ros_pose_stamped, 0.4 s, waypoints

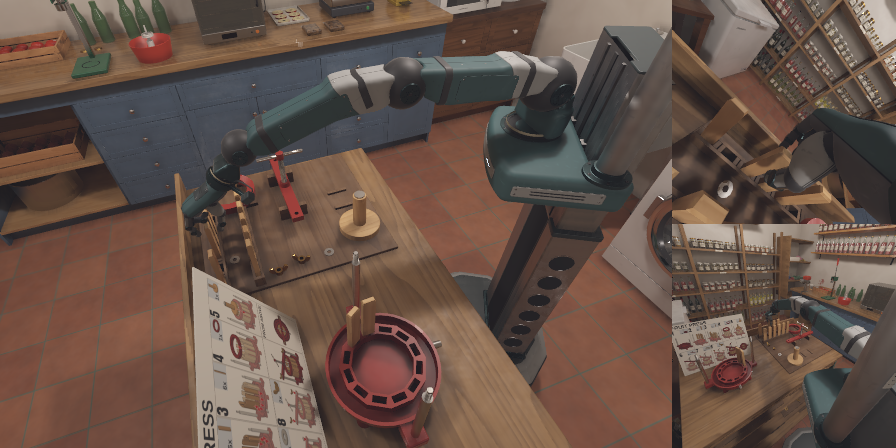R 789 341 135, 8 -6 -99, 85 52 4, 22, tips 15 21 125, 16 72 126, 6 44 74. Base. Camera 330 876 774, 18 -68 -71, -98 -21 -5
pose: {position: {x: 0.7887, y: 0.3410, z: 0.1347}, orientation: {x: 0.489, y: 0.871, z: -0.007, w: 0.052}}
gripper: {position: 0.0222}
thumb: {thumb_x: 0.0151, thumb_y: 0.0208, thumb_z: 0.1245}
index: {index_x: 0.0156, index_y: 0.0724, index_z: 0.1257}
middle: {middle_x: 0.0064, middle_y: 0.0438, middle_z: 0.0744}
base: {forward: 0.0000, left: 0.0000, turn_left: 0.000}

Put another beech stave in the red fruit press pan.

pose: {position: {x: 0.7887, y: 0.3410, z: 0.1353}, orientation: {x: 0.489, y: 0.871, z: -0.007, w: 0.052}}
gripper: {position: 0.0141}
thumb: {thumb_x: 0.0151, thumb_y: 0.0258, thumb_z: 0.1245}
index: {index_x: 0.0147, index_y: 0.0663, index_z: 0.1257}
middle: {middle_x: 0.0064, middle_y: 0.0439, middle_z: 0.0745}
